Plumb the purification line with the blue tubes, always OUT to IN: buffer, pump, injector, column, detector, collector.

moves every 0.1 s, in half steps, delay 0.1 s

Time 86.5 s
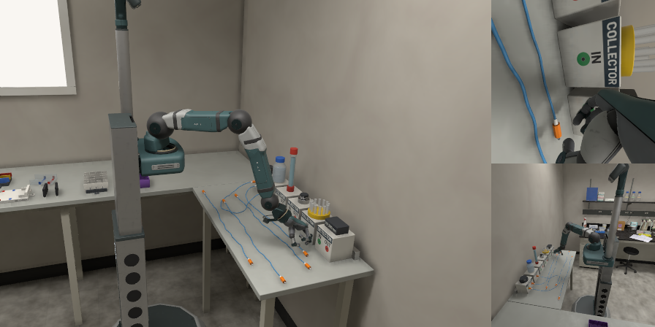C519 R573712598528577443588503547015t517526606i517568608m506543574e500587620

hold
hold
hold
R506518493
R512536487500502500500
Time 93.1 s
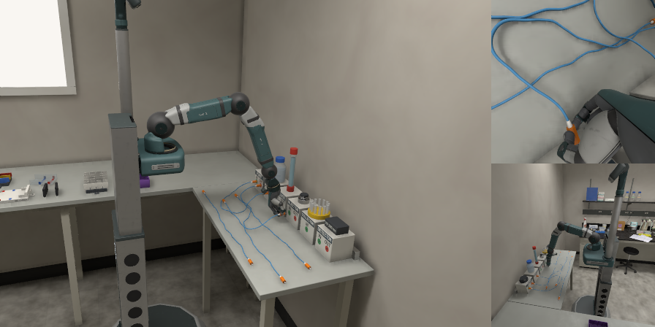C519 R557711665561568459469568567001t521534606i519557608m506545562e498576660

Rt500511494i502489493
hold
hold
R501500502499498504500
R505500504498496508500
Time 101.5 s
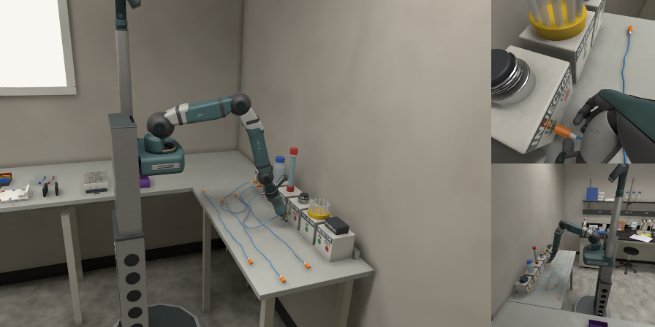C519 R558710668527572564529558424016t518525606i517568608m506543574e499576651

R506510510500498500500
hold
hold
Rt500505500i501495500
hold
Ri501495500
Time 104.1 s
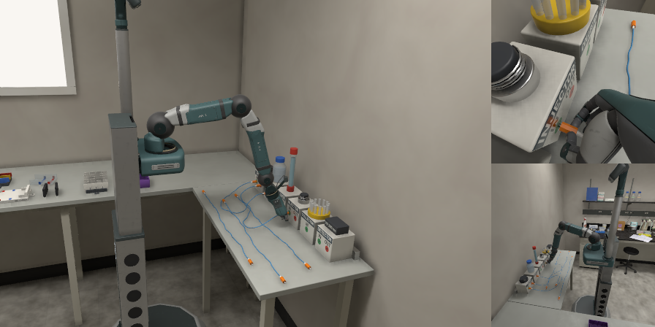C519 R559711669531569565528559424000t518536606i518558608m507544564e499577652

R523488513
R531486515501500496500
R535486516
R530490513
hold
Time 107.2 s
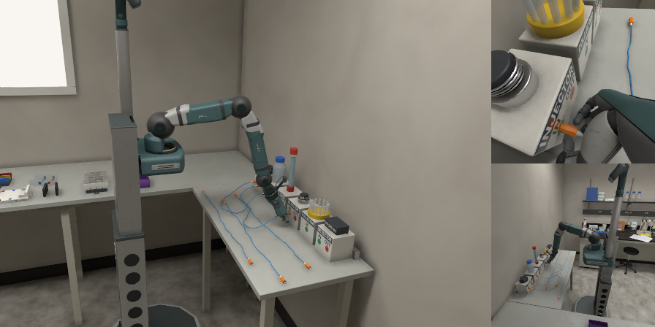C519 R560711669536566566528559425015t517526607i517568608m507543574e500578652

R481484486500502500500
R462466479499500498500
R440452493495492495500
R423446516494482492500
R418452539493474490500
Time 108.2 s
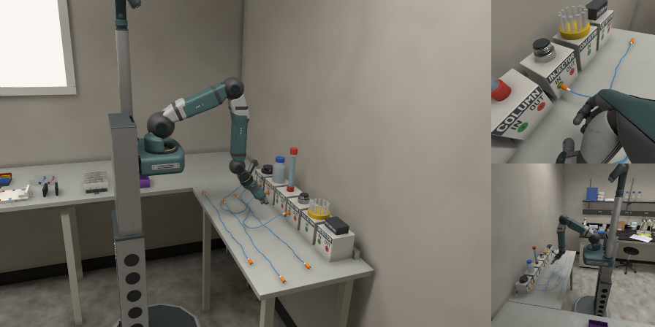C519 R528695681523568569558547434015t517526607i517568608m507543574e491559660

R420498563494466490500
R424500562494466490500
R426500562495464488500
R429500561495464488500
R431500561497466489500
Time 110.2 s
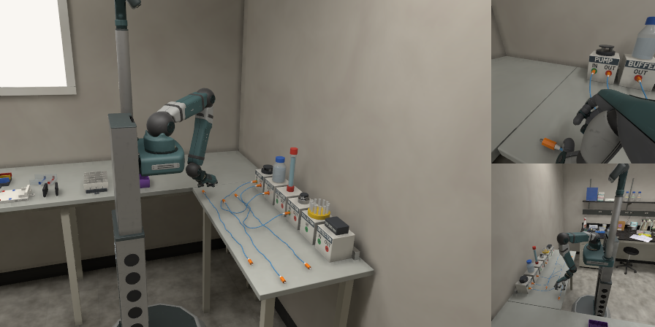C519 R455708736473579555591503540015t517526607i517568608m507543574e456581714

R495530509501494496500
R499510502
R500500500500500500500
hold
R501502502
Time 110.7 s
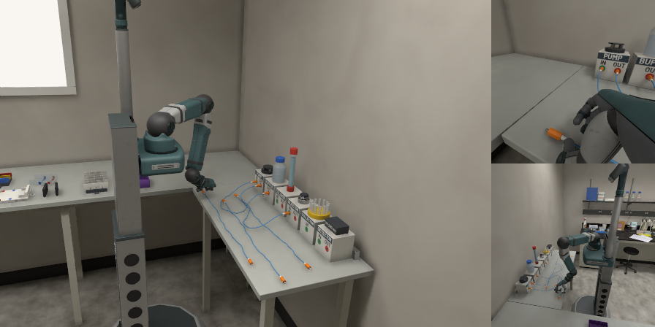C519 R454714738474580554590500544015t517526607i517568608m507543574e454589717

R498510514500498500500
R494518527500496500500
R493528531500494500500
R494534527
R497532518500498500500
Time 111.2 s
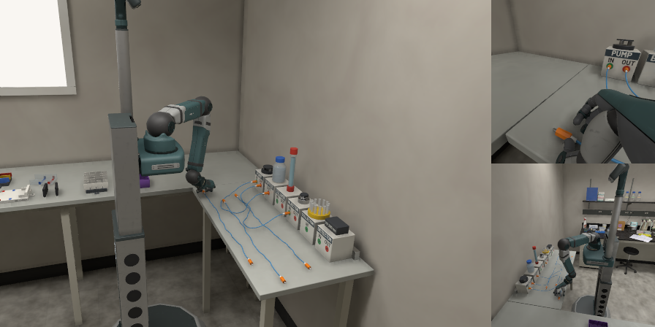C519 R453720744472580553588500547015t517526607i517568608m507543574e452594718

R498528508
R499516502
Rt500504501i501496501
Ri500496501
Ri500496501
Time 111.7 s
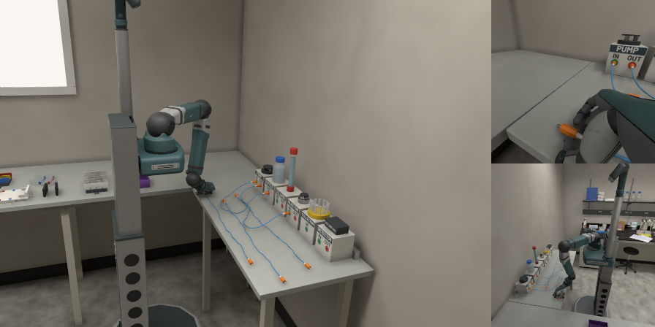C519 R453722745472580553588500547011t519528606i518566607m507543574e451596718

Ri500496501
Rt498502500i500496501
Rt498502500i500496501
Rt498503500i500496501
Rt498503500i500496501
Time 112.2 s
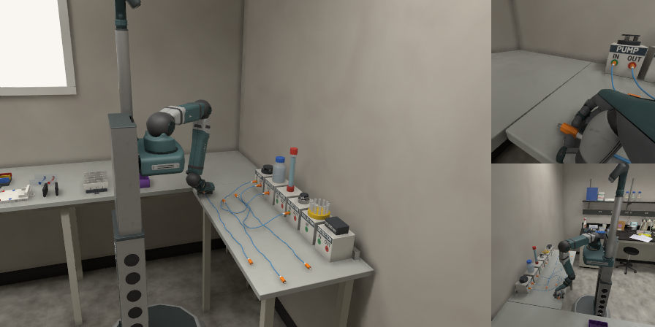C519 R453722745472580553588500547006t519531606i518561607m507543574e451596718

Rt499503500i500496501
Rt499498500i500498500
Rt499508496i501492496m500500499
Rt501518490i503484490m500500497
Rt502525485i505479485
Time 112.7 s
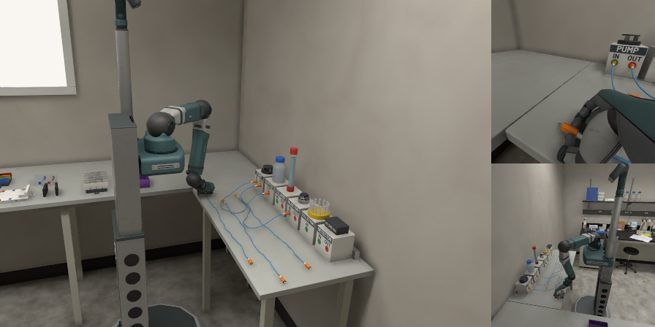C519 R453722745472580553588500547003t519533605i519558606m507544574e451596718

R499502498m500500497
R499494498t503523486i505478485m500500497
R499484498500500500500t503523487m500500497
R498472499t502521488i505479486m500500497
R502462494t501517490i504481487m500500497
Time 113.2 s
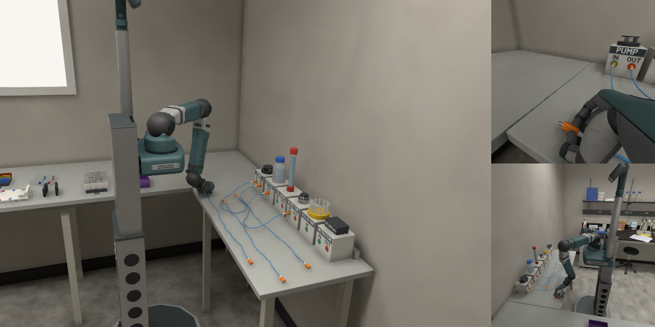C519 R453720745472580553588500548000t519536605i518558607m507544568e451595718

R503458490500502500500t501514493i503485490m500500497
R503464488t501510495i502488493m500500497
R503472490500502500500t501509496m500500497
R502486494
hold
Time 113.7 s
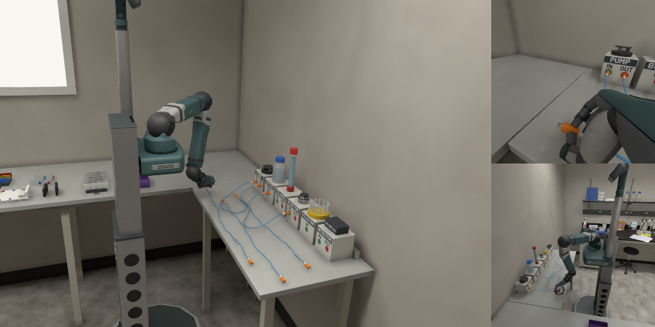C519 R453711742472580553589500546001t518535605i518557607m507544563e452585717

R500500500i502489493m500501499
hold
R501494498
R502472492499504504500
R509448482498510508500
R534438468497520512500
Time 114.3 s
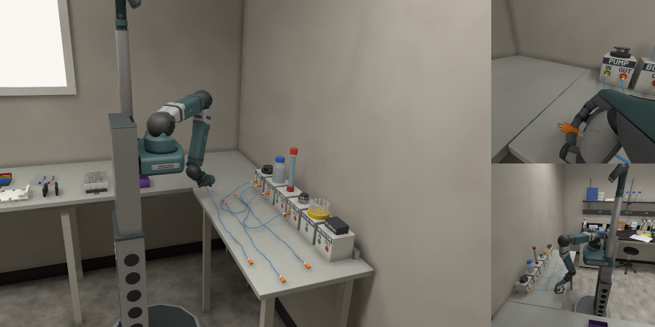C519 R454709742472580553589501545001t518535605i518557607m507545563e452583716

R560442457496528513500
R573454448496532513500t502511494i503488492
R578466443497534512500t502514493i503485491
R577478441497536512500t503517491i504483488
R576486436499536512500t503519490i505481487
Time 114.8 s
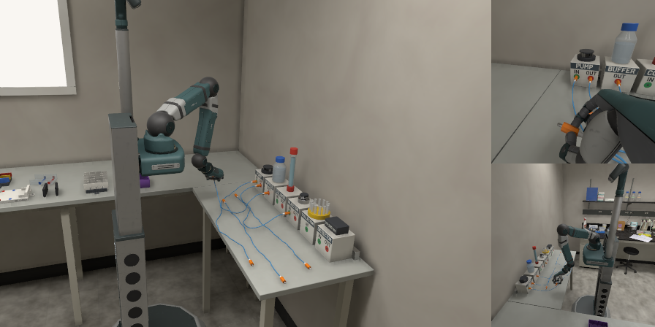C519 R468695731477579558597512522001t518535605i518557607m507545563e462566705

R573494433499536510500t503521488i505479485
R573496433499536510500t503523486i505478483
R572498431499536512500
R570500430499536512500
R570500428499536510500
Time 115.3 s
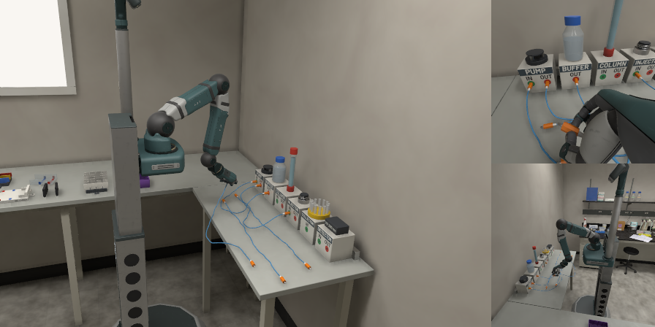C519 R488693714489577563597523489001t518535605i519557607m507545563e475561691

R570500428501536511500
R571502427501536511500
R569500426501536511500
R568500422501536511500
R569500420501536511500
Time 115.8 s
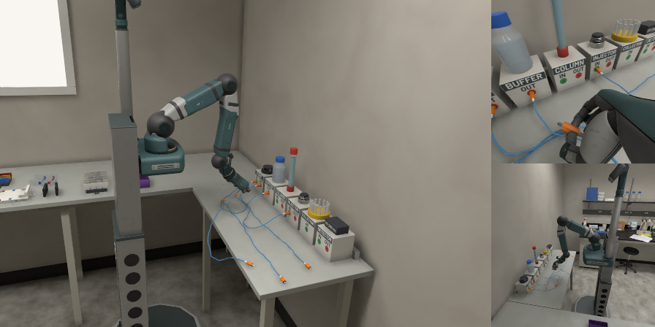C519 R506693696502576565585533459000t518536605i519557607m507545563e484558674

R569500418502534509500
R567500417504536509500
R568504415503536511500
R572510414503534511500
R572520414504534509500
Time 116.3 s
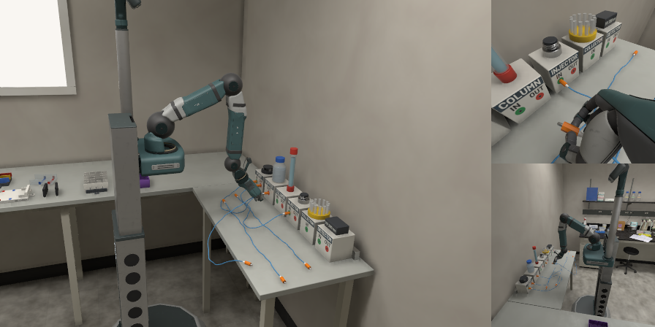C519 R524693676516575565563542435000t518536605i519557607m507545563e490556658

R571528418504532509500
R571540425506530510500
R571548433506528510500
R575552448504522509500
R578548468504516509500
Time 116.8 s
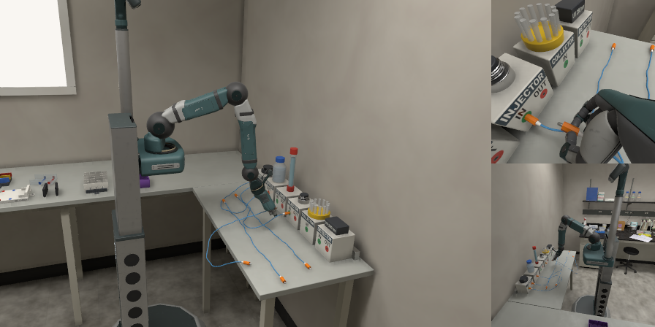C519 R546704655528574561536551422000t518536605i519557607m507545563e497568643

R570538489t504522486i505478482
R556526501
R532512505500500500500
Rt503521488i505479483
Rt502517491i504482486m500501499
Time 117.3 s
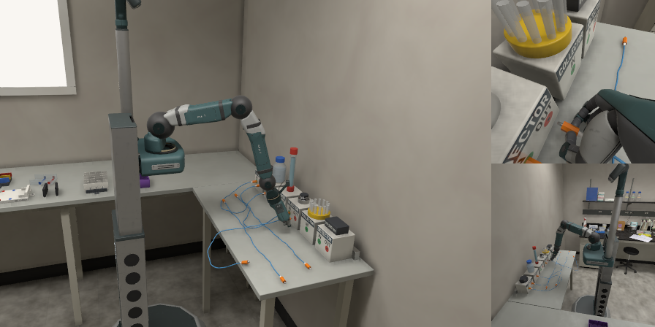C519 R560711654528574561530554421000t519536605i519557607m507545563e500577643

Rt502513494i503485490m500501498
Rt502509496i503488492
Rt502509497i502489493
Rm500500501
hold
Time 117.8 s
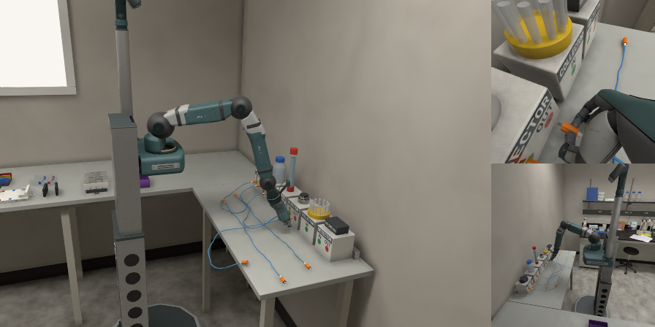C519 R560711654528574561530554421002t519534606i518557607m507546561e500576643

hold
hold
R506500502498496499500
R513502504496490499500
R515502504
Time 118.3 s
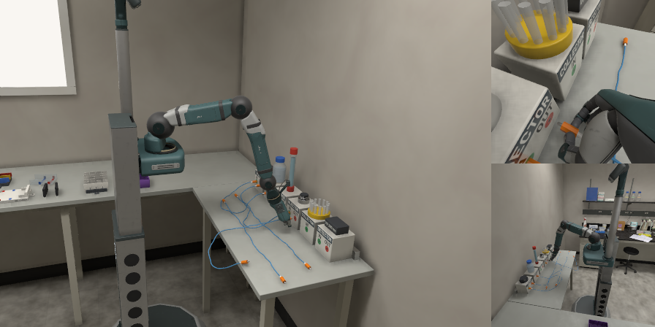C519 R561711654527574561532553421003t519534606i519557607m507546562e500577643

R513502504498496499500
R512500503
R509500505
R505498504
R504498501500500500500t501512494i502488492m500499501
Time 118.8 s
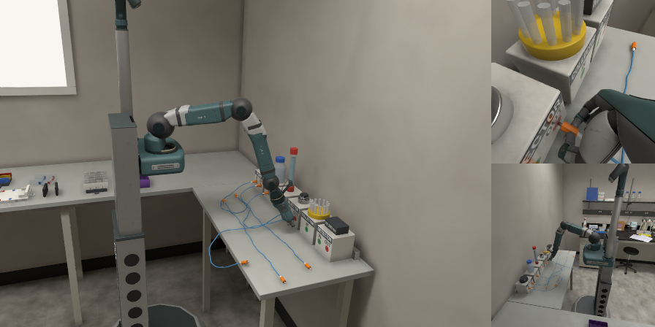C519 R564712655525575561534552422003t519534606i519557607m507546562e501578644

Rt501515493i503486490
Rt502517491i502483487
Rt503519490i501480484
Rt504521488i503479483
Rt504523486i505477482
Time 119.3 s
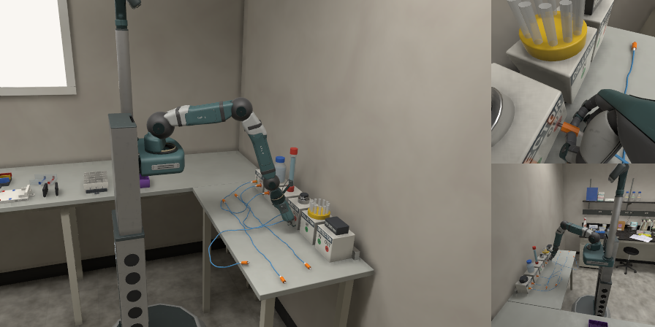C519 R564711655525575561534552422001t518535605i519557607m507545563e501578643

hold
R502500501
hold
hold
R504500501502504499500
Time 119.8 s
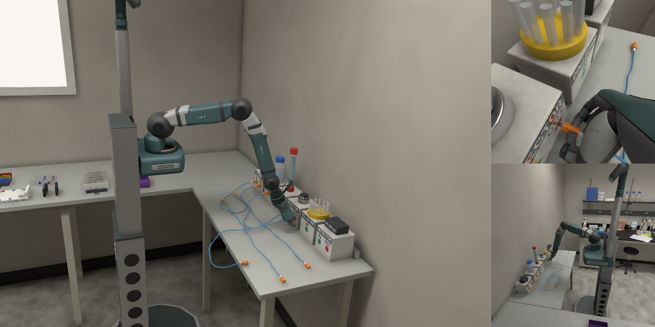C519 R564711655525575561535552422001t518535605i519557607m507545563e501578644

R506500502505512495500
R507500504509516492500
R509498505508514488500
R515496506506508487500
R522494510
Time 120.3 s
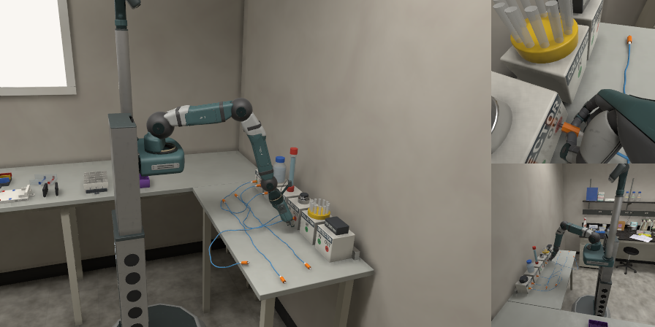C519 R565711655536570562530554422001t517535605i519557607m507545563e501579644

R527490514
R531488517501498498500t504523485i505477483
R529488514
R526492510
R524492511
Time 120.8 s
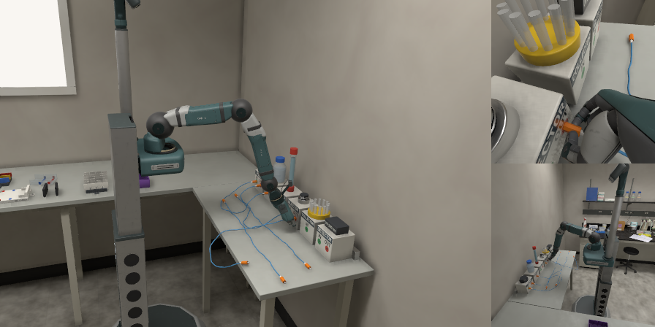C519 R567711657537569562530555422000t516538604i518559608m507545563e501580645

R522490510499496498500
R521492512
R521494512
R514498508
R503502497499500498500
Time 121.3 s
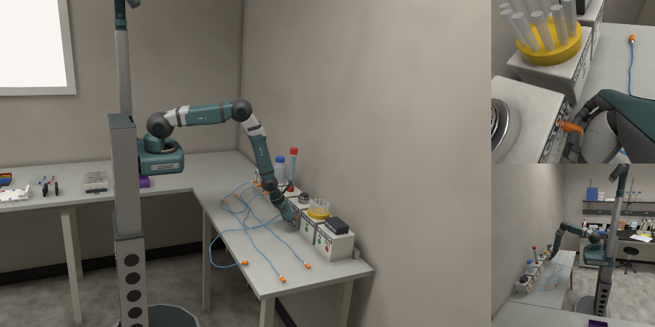C519 R567711657537569563530555422000t515538603i518560608m507545563e501580645

R498502493
R496504493500502500500
R495504495
R495502495
hold
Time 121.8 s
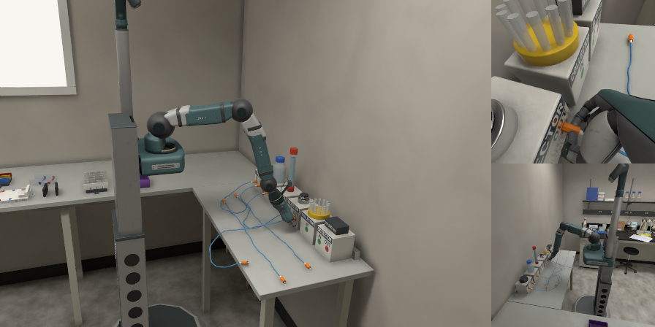C519 R566711656538568562530554422000t517537605i519559608m507545563e501580644

hold
Rt502517490i503482488
Rt501505497i501494497
Rt500499500i500501500
Rt500497500i499503500
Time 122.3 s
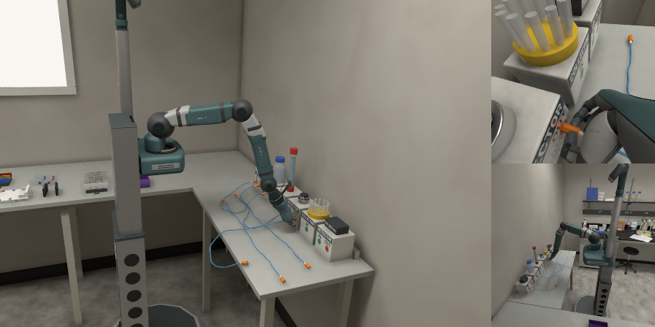C519 R566711656538569562530554422001t517535605i519558609m507545563e501580644

R496502499500500500500t500495500i499506499
Rt499490501i498511498m500499505
Rt500489502i499508499m500498507
Rt500495501i499504500m500498508
Rt500500499m500500506
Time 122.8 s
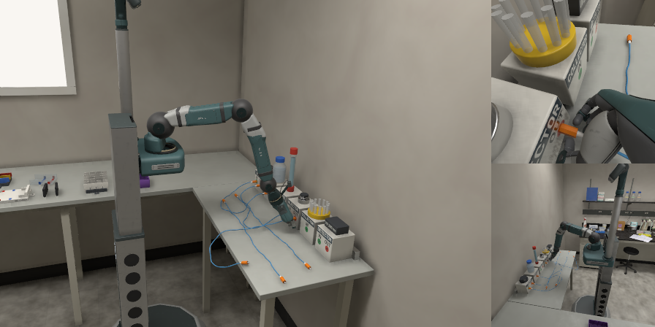C519 R566711655538569562530554422016t517525607i517568607m507544567e501580644

Rt500503499i500499500m499501504
Rm499500502
Rt500501500m500501503
hold
R498498499m500501503
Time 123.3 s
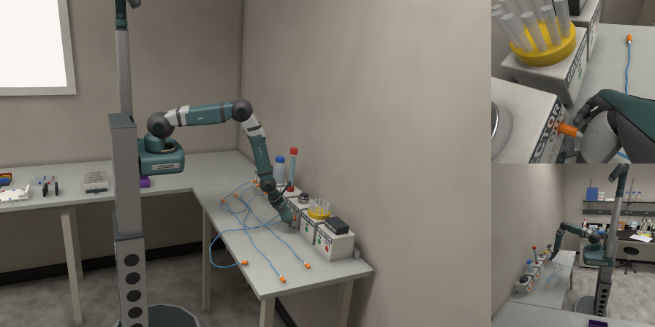C519 R566711655538569562530554422015t517526606i517568608m506543573e501580644

R486486484498500499500
R471470465494498498500
R458456444483482493500
R452450434470464489500m500500499
R449450429462456489500
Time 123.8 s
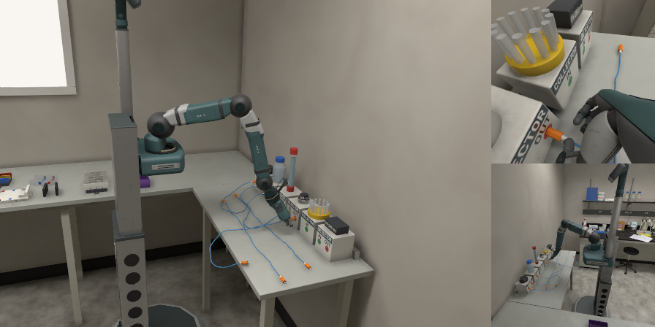C519 R560706648536571560536549420015t517526606i517568608m506544575e499573640

R450454428459456492500
R449462425458458494500
R445470422456458494500
R444482420454458495500
R444490420451460497500
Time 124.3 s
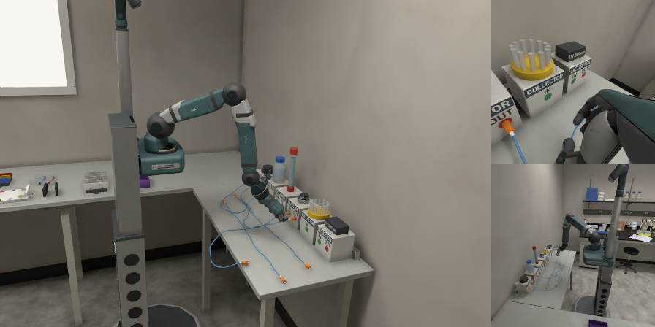C519 R546695628522588541569516429015t517526606i517568608m506544574e493560628

R444496420450462500500
R444498420449464502500
R442502419449464504500
R441504421448466506500
R441510421445466509500
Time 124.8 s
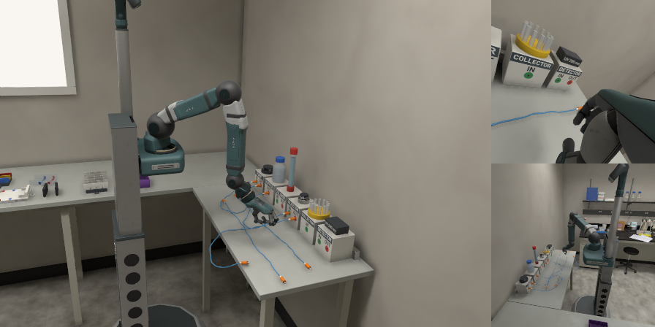C519 R530694605514599504590489457015t517526606i517568608m506544574e488558615

R443518422445468511500
R445532422444468513500
R446544426446470516500
R453552433448470516500
R462558443449472517500
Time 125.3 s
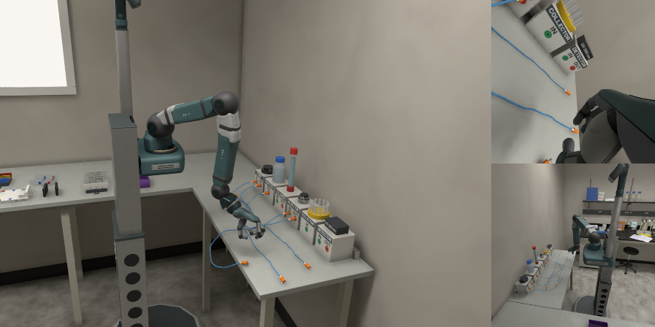C519 R516700584509591459599487493015t517526606i517568608m506544574e487567601

R477558462456474515500
R493550481468476512500
R501530496481486507500
hold
R500500500
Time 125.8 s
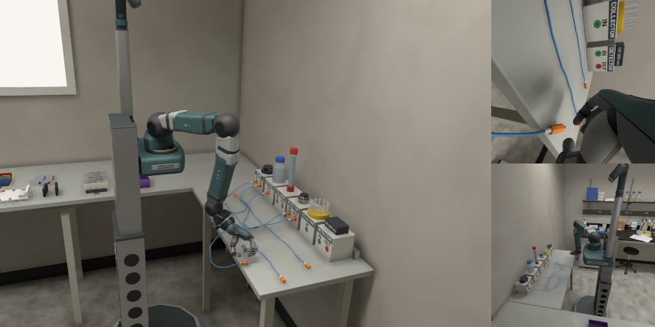C519 R511713575511573433599500516015t517526606i517568608m506544574e489584595

hold
R501502498500500500500t500497500i500503500
R504516495494498500500
R507532490488494499500
R507538491488494497500
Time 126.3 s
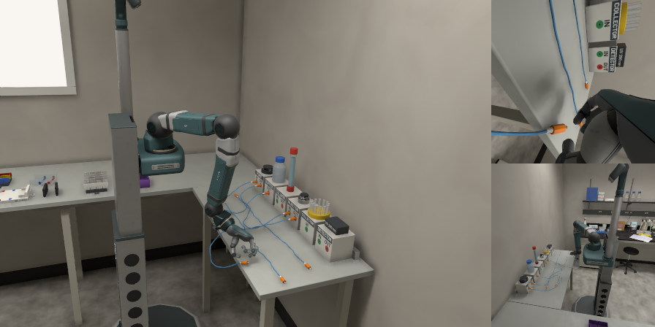C519 R511714574512572431598500517018t517524606i517570608m506544574e489586594

R503532497490496497500
R500518500
R500506500498498499500
hold
Rt500505500i500495500
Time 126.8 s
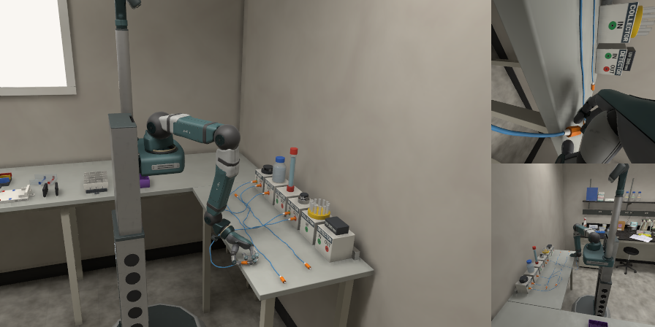C519 R512720572516566427598500521019t517523606i517571608m506544574e489595594

R499500502500500500500
Ri500495500
R500500500i501495500
Ri501495500
Rt500501499i501496498
